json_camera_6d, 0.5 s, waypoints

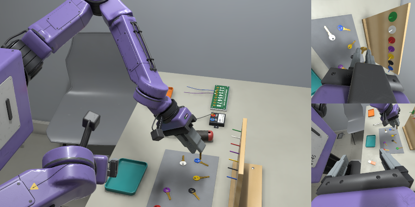R -135 121 870, -1 6 100, 100 8 1, 94. L 114 120 1193, 61 72 34, 64 -19 -75, 19. Camera 827, 1 -86 -51
{"right": {"position": [-0.135, 0.121, 0.870], "rotation": [0.083, -0.995, 0.062, 0.997, 0.083, 0.008], "gripper": 0.094}, "left": {"position": [0.114, 0.120, 1.193], "rotation": [0.472, -0.670, 0.573, 0.640, -0.187, -0.745], "gripper": 0.019}}

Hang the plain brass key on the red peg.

{"right": {"position": [-0.135, 0.121, 0.870], "rotation": [0.083, -0.995, 0.061, 0.997, 0.083, 0.008], "gripper": 0.094}, "left": {"position": [0.158, 0.117, 1.181], "rotation": [0.732, -0.633, -0.252, -0.006, 0.364, -0.931], "gripper": 0.000}}
